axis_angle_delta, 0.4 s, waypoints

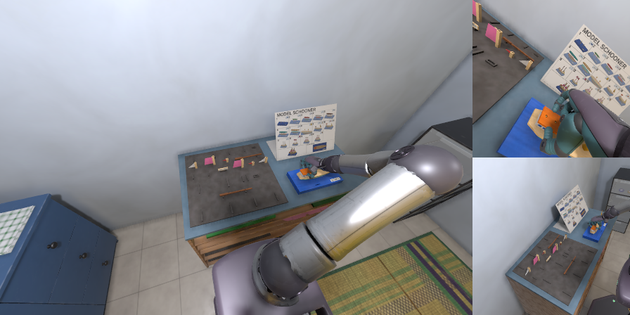R 451 -378 97, 4 4 -100, 100 0 4, 19, tips 17 23 107, 17 69 108, 6 45 62, -10 42 56, -22 41 51. Base. Head -16 47. Camera 35 130 812, 64 -19 -74, -27 -96 0

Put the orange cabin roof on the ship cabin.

position: 0.0 0.0 -0.4; rotation: 0.53 -0.84 0.05 0.4; gripper: 1.6; thumb: 0.0 0.1 -0.1; index: 0.0 -0.1 0.0; middle: 0.0 0.0 0.0; ring: 0.0 0.0 0.1; little: 0.0 0.0 0.0
